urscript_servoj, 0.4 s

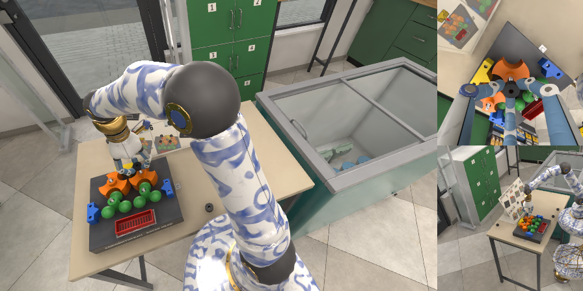R joints -23 23 13 99 -6 58 -151, 445 248 139, 0 0 -100, -99 -14 0, 22, tips 0 -18 145, 18 10 146, -16 9 145. Torso joints 524. Base. Head -21 51. Camera 11 124 692, 59 -22 -78, -35 -94 0
servoj([-0.3957, 0.4070, 0.2228, 1.7270, -0.0997, 1.0202, -2.6286])
rq_move(216)
set_thumb([0.000, -0.018, 0.145])
set_index([0.018, 0.010, 0.146])
set_middle([-0.016, 0.009, 0.145])
set_torso([0.524])
set_base([0.000, 0.000, 0.0000])
set_head([-0.3594, 0.8904])

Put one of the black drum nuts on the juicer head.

servoj([-0.4054, 0.4162, 0.2185, 1.7324, -0.1147, 1.0083, -2.6136])
rq_move(242)
set_thumb([0.000, -0.001, 0.135])
set_index([-0.007, -0.005, 0.130])
set_middle([0.008, -0.002, 0.130])
set_base([0.000, 0.000, 0.0001])
